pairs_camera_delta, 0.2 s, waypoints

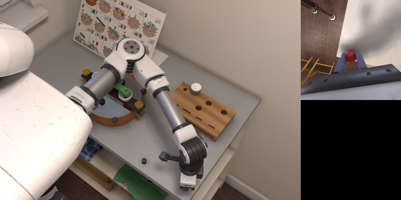R 120 281 1165, -1 61 80, 13 -79 60, 28. Base. Camera 1949, 1 -61 -80

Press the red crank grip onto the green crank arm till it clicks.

position x=-14 y=-37 z=-13 rotation rx=-0.1 ry=+4.7 rz=+6.9 grip=-28
